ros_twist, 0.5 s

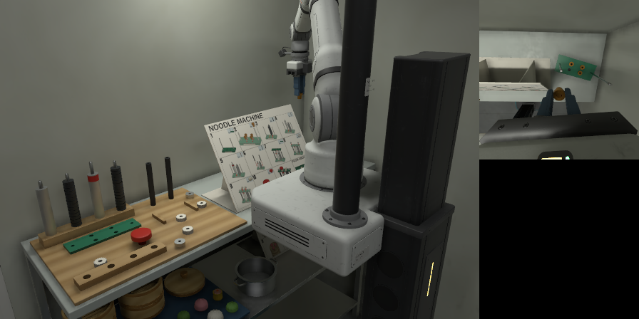R 513 -407 308, 0 -2 -100, 11 -99 2, 22. Base. Camera -465 773 594, 70 -62 -35, -67 -74 -3

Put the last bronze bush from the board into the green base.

twist: {linear: {x: 0.033, y: 0.278, z: 0.003}, angular: {x: 0.01, y: 0.00, z: -0.06}}
gripper: {position: 0.042}
cmd_vel: {linear: {x: 0.000, y: 0.000}, angular: {z: 0.000}}
